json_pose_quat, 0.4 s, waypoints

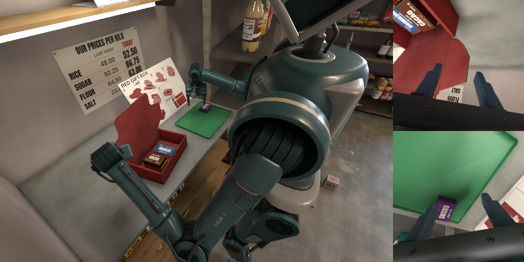R 495 -284 111, 11 -17 -98, 85 53 0, 76. L 525 263 202, 58 -41 -71, 57 82 0, 56. Base. Camera 51 514 698, 37 -65 -66, -89 -46 -5
{"right": {"position": [0.495, -0.284, 0.111], "rotation": [0.091, 0.484, 0.869, -0.049], "gripper": 0.076}, "left": {"position": [0.525, 0.263, 0.202], "rotation": [0.365, 0.275, 0.882, -0.116], "gripper": 0.056}, "base": [0.000, 0.000, 0.000]}

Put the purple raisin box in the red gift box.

{"right": {"position": [0.482, -0.369, 0.103], "rotation": [0.073, 0.718, 0.688, -0.075]}}
